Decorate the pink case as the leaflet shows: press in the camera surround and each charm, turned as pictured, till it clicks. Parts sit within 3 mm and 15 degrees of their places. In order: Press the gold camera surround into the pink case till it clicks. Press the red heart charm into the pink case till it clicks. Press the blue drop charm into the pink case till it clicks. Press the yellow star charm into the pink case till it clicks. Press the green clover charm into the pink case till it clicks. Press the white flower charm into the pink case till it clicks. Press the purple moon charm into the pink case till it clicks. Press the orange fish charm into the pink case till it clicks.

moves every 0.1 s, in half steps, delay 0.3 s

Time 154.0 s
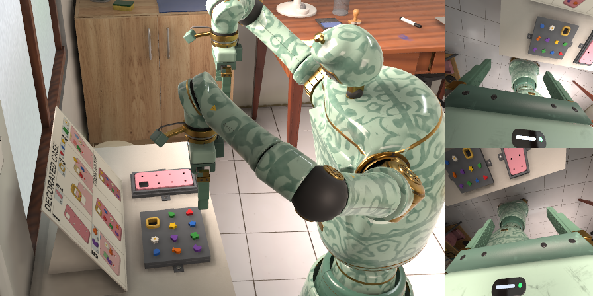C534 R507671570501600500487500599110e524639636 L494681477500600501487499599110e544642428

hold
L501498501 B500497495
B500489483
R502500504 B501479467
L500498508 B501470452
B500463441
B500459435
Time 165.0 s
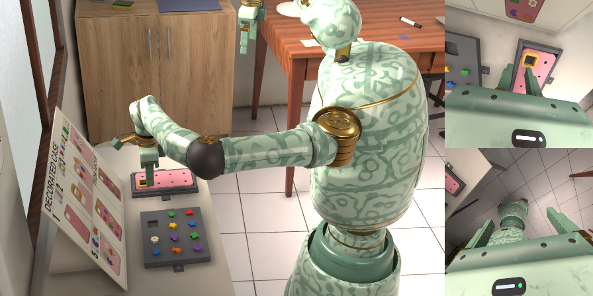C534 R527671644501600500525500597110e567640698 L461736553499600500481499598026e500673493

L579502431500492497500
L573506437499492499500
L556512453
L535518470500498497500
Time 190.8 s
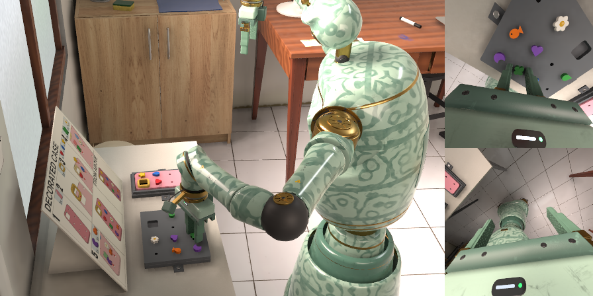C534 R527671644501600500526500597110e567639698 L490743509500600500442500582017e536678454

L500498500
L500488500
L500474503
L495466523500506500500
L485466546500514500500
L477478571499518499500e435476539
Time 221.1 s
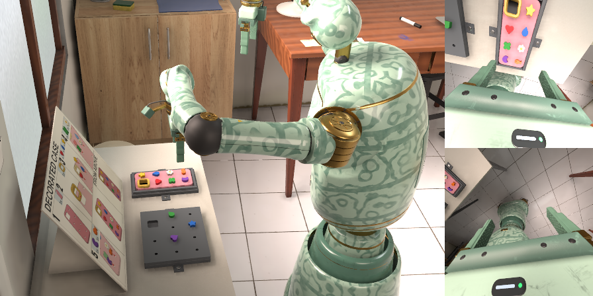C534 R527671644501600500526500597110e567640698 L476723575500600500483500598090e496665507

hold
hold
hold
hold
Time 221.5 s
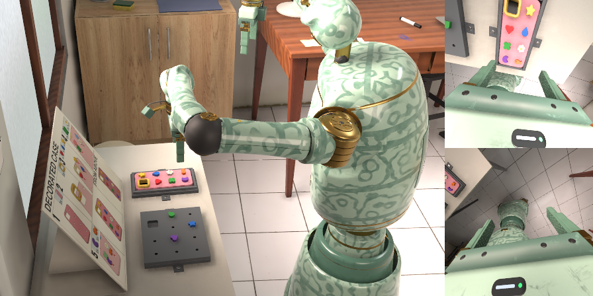C534 R527671644501600500526500597110e567640698 L476724575500600500482500598090e496665507

hold
hold
hold
hold
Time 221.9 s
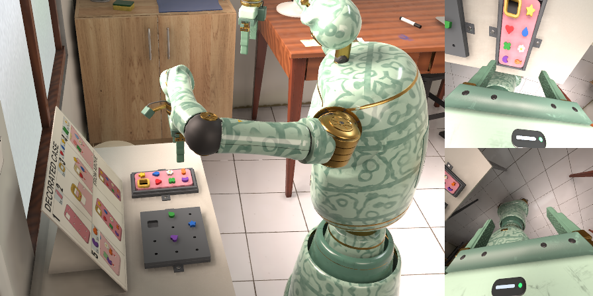C534 R527671644501600500526500597110e567640698 L476724575500600500482500598090e496665507

done
